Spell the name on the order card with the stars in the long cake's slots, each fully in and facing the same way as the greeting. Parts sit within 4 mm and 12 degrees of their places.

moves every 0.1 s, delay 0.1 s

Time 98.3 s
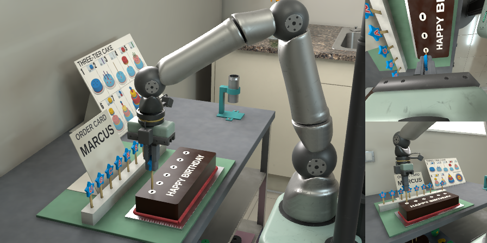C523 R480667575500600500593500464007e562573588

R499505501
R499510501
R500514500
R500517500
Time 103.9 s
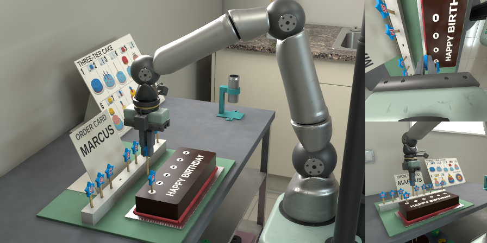C523 R480665589500600501593501464007e564573591

R516506491
R507504496
R502501499
hold
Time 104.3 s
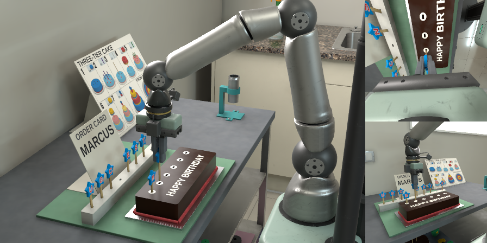C523 R484667587500600500593500464007e567572590

hold
R500502500
R500505500
R500509500
R500513500
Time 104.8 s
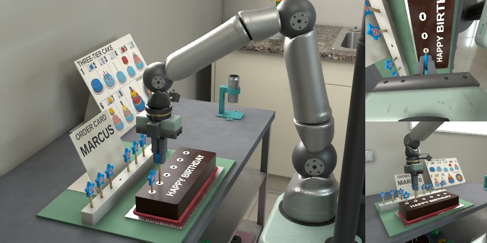C523 R484669587500600500593500464007e566572590

R500517500
R500518500
R500514500
R500509500
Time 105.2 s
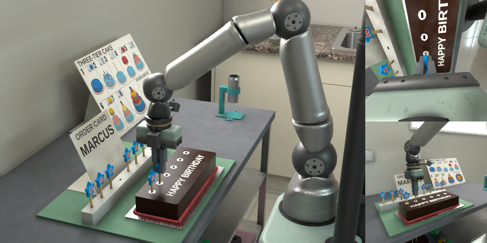C523 R484676587500600500593500464007e563573591

R500504500
hold
hold
R500500500500500500519
hold
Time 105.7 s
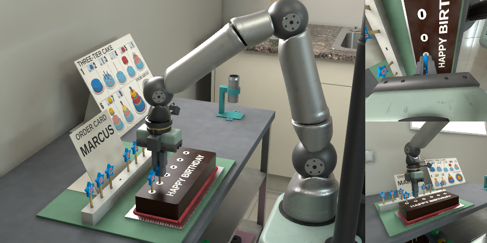C523 R484677587500600500593500464007e563573591

hold
hold
R500495500
R500487500
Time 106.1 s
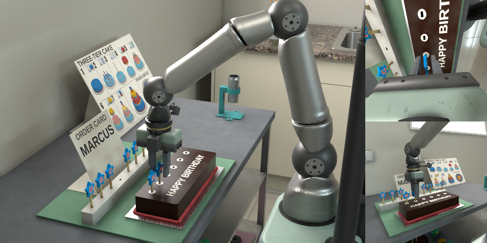C523 R484677587500600500593500464026e563573591

R500478501
R500471503
R499472512
R498481525
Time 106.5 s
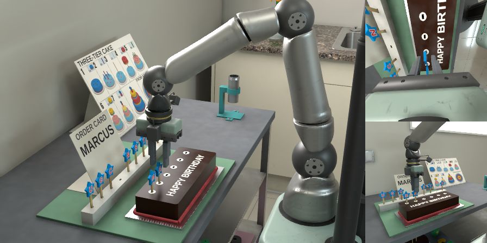C523 R484666588500600500593500464026e568572590

R498493538
R498500547
R498504551
R497505551
